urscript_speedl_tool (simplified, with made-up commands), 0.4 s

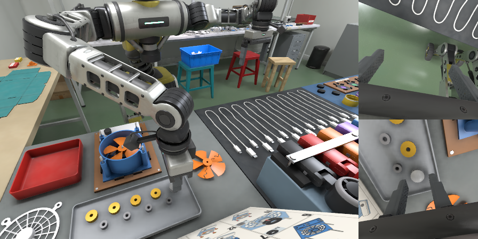R -11 378 257, 0 100 1, -30 -1 96, 36. L 319 251 763, 0 100 0, -88 0 -47, 110. Base. Camera 1223, 0 60 80, 100 0 0

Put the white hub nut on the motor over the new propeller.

right: speedl(in_tool([0.002, 0.001, 0.021, 0.00, 0.00, 0.00]), a=5)
right: rq_move(171)
left: speedl(in_tool([0.000, 0.000, 0.000, 0.00, 0.00, 0.00]), a=5)
left: rq_move(0)
set_base([0.000, 0.000, 0.000])
